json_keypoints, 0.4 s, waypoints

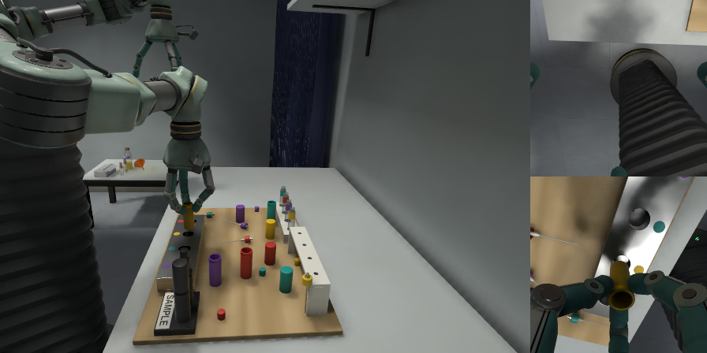R 337 -421 108, -1 -1 -100, -75 67 0, 16, tips 0 -14 146, 15 9 146, -15 9 146. L 452 -25 361, 0 0 -100, 0 -100 0, 142, tips 0 82 147, 71 -41 147, -71 -41 147. Base. Camera 76 -1011 400, 58 74 -33, 79 -61 4
{"right": {"points": [337.5, -419.8, 227.8, 350.2, -432.8, 107.8, 323.2, -408.6, 107.8], "thumb": [0.0, -13.6, 146.0], "index": [15.1, 9.1, 146.0], "middle": [-14.7, 8.8, 145.9]}, "left": {"points": [452.2, -24.7, 480.6, 452.0, -105.7, 360.5, 451.8, 56.4, 360.7], "thumb": [0.0, 82.0, 146.6], "index": [71.1, -41.1, 146.5], "middle": [-71.1, -41.1, 146.5]}, "base": [0.0, 0.0, 0.000]}

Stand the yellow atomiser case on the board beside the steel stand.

{"right": {"points": [335.9, -419.5, 225.2, 342.1, -426.0, 105.1, 326.2, -411.8, 105.4], "thumb": [0.0, 1.7, 137.4], "index": [-4.7, -2.6, 133.9], "middle": [4.2, -2.7, 134.0]}, "left": {"points": [452.3, -25.1, 480.5, 452.1, -106.1, 360.4, 451.8, 56.0, 360.5]}, "base": [0.1, 0.2, 0.000]}
